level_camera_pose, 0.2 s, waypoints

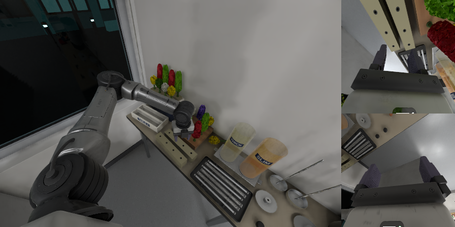R 439 297 -107, 0 100 0, 41 0 -91, 94. L 56 528 361, 0 100 0, 99 0 15, 52. Base. Head 66 45. Camera 698, 0 71 71, 100 0 0
R610574223500600500541500409094 L514632340500600500599500515052 B500500500 E500500

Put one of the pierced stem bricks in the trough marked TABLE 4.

L509638341500600500595500531052
